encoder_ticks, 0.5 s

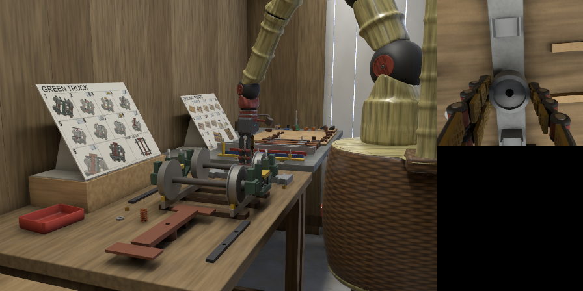R joints 33 26 35 86 0 32 -31, 511 -312 51, 0 0 -100, -4 -100 0, 49. Torso joints 259. Base. Camera 62 1103 364, 37 -92 -16, -93 -37 -1
2425,2345,2452,3032,2052,2409,1691,49,259,0,0,2048

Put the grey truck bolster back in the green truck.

2425,2317,2441,3046,2053,2433,1690,38,259,0,0,2048
